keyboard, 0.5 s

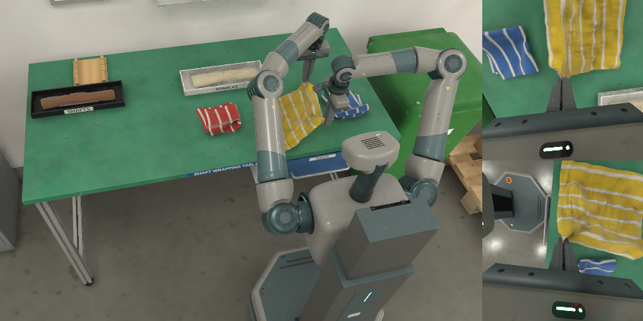R 382 1227 1127, 0 100 1, -24 -1 97, 2. L 321 1227 1356, 0 100 0, -97 0 -24, 2. Base. Camera 2195, 4 80 60, 100 -5 0

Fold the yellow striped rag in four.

R> a3 r5 s1 x2 L> a2 r5 x2
